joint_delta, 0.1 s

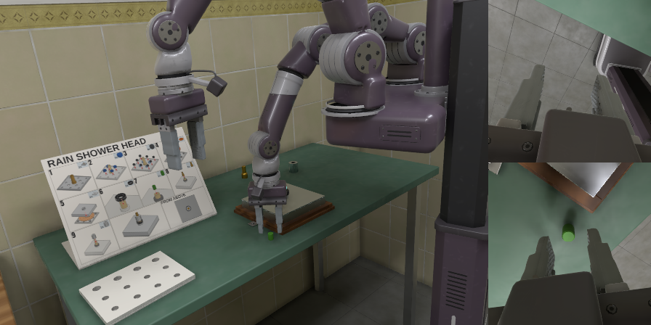R joints -63 67 24 60 0 29 122, 272 232 39, 0 1 -100, -86 -51 -1, 38. L joints 57 11 29 99 1 42 -57, 261 492 311, 0 -1 -100, -1 -100 1, 52. Torso joints 854. Base. Camera -255 953 510, 60 -74 -31, -79 -61 -10

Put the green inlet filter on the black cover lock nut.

R504520498487501495496500 B500500500
